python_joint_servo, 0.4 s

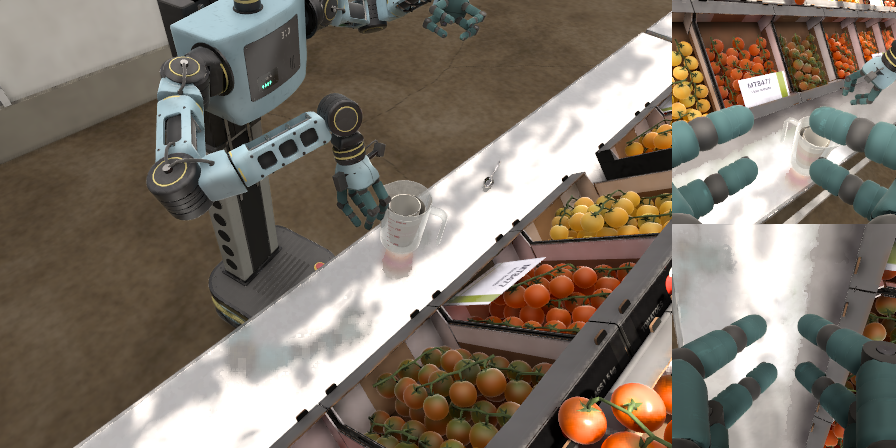R joints 77 53 -66 114 -113 97 -117, 510 -215 210, 36 -8 -93, 92 -11 37, 19, tips 19 -19 131, 19 17 132, -19 16 131, -19 -13 131. L joints 2 62 26 122 -63 57 -111, 468 245 395, 58 -80 -18, -78 -60 17, 29, tips 19 21 109, 19 -24 110, -19 -24 110, -19 24 110. Torso joints 741. Camera 809 -788 907, -37 56 -75, 84 55 0
right.servo_j([1.337, 0.920, -1.157, 1.997, -1.974, 1.698, -2.050])
right.gripper.move(0.019)
right.move_thumb(0.019, -0.019, 0.131)
right.move_index(0.019, 0.017, 0.132)
right.move_middle(-0.019, 0.016, 0.131)
right.move_ring(-0.019, -0.013, 0.131)
left.servo_j([0.042, 1.088, 0.459, 2.128, -1.102, 0.989, -1.929])
left.gripper.move(0.029)
left.move_thumb(0.019, 0.021, 0.109)
left.move_index(0.019, -0.024, 0.110)
left.move_middle(-0.019, -0.024, 0.110)
left.move_ring(-0.019, 0.024, 0.110)
torso.move(0.741)

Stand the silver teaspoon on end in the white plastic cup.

right.servo_j([1.298, 1.202, -1.096, 2.064, -1.911, 1.659, -2.095])
right.move_thumb(0.019, -0.018, 0.131)
right.move_index(0.019, 0.016, 0.132)
right.move_middle(-0.019, 0.015, 0.132)
left.servo_j([-0.190, 1.075, 0.530, 2.262, -1.468, 0.783, -1.513])
left.gripper.move(0.018)
left.move_thumb(0.019, 0.017, 0.108)
left.move_index(0.019, -0.017, 0.108)
left.move_middle(-0.019, -0.017, 0.108)
left.move_ring(-0.019, 0.017, 0.108)
